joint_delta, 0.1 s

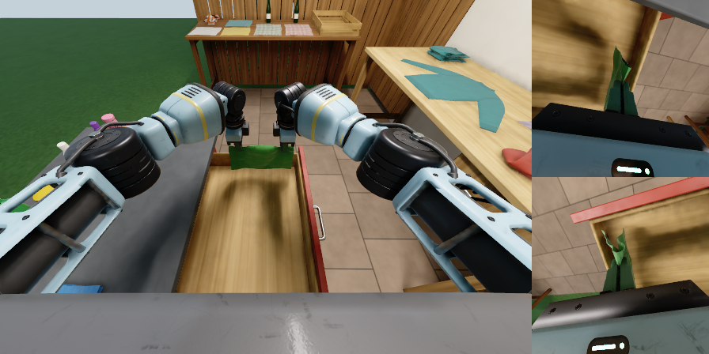R joints 107 0 -82 35 -107 80 126, 687 -70 837, 13 0 -99, -99 1 -13, 3. L joints 107 4 -84 38 76 -79 -56, 692 100 838, 13 -1 -99, 99 -1 13, 2. Torso joints 399. Base. Head 0 52. Camera 192 0 1296, 61 0 -79, 0 -100 0

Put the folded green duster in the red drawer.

R476504490509486468511503 L485502466502510541508498 B500500500
